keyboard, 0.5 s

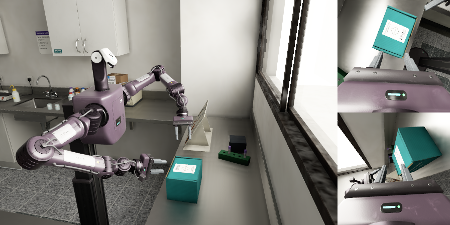R -49 635 991, 83 31 45, -27 95 -15, 40. L 67 590 1207, 1 86 -51, -100 0 -3, 60. Base. Camera 837, -1 34 94, 100 3 0

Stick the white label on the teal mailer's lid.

R> s1 L> s1
